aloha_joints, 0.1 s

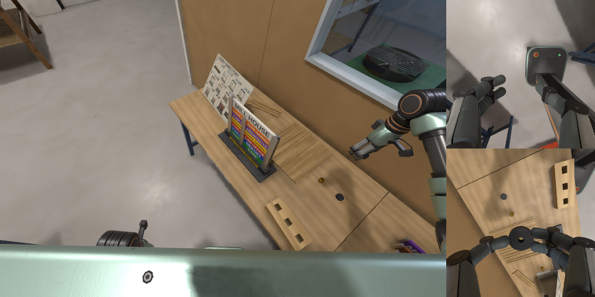R joints 16 50 96 52 -110 -104, 460 -483 369, 0 0 -100, -32 95 0, 30, tips 0 -25 129, 12 22 130, -12 22 130. L joints -52 4 139 1 -87 91, 152 251 200, 0 3 -100, -4 -100 -3, 49, tips 0 34 146, 12 -32 146, -12 -32 146. Torso joints 883. Base. Camera 122 0 902, 55 1 -83, 2 -100 0
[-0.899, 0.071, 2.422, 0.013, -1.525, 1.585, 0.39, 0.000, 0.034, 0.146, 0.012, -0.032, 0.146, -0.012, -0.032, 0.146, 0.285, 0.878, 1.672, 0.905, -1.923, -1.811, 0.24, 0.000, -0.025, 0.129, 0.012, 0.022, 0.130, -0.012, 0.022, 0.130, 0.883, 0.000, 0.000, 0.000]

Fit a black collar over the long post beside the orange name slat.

[-0.898, 0.077, 2.421, 0.018, -1.525, 1.590, 0.39, 0.000, 0.034, 0.146, 0.012, -0.033, 0.147, -0.012, -0.033, 0.147, 0.285, 0.876, 1.676, 0.904, -1.925, -1.807, 0.12, 0.000, -0.023, 0.128, 0.012, 0.019, 0.129, -0.012, 0.020, 0.129, 0.883, 0.000, 0.001, 0.004]
